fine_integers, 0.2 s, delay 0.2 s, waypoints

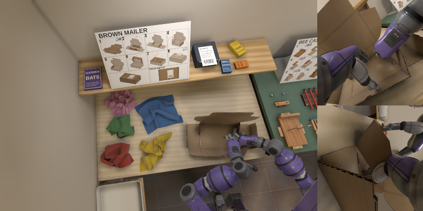R 531 -96 31, 75 10 -65, -13 99 0, 0, tips 17 37 125, 21 52 126, 4 52 124, -12 53 121. L 455 -13 76, 17 -2 -98, -97 15 -17, 83, tips 13 4 124, 21 -94 125, 4 -94 125, -12 -95 122. Base. Camera 376 407 1216, 32 -3 -95, -13 -99 -1
53078,-9635,3129,-1516,22771,687,49,1705,3660,12478,2150,5243,12585,444,5176,12360,-1205,5344,12119,45514,-1342,7632,-19687,22841,-1946,8302,1318,390,12384,2093,-9388,12540,385,-9435,12527,-1218,-9457,12168,0,0,0

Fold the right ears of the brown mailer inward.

52843,-9360,1926,-1129,22424,502,0,1669,4952,11980,2064,4349,12233,446,5160,12351,-1237,5335,12129,44988,-1345,7528,-19616,22646,-2337,7412,1602,-667,12467,2089,-9406,12538,398,-9478,12501,-1221,-9527,12170,-5,4,2
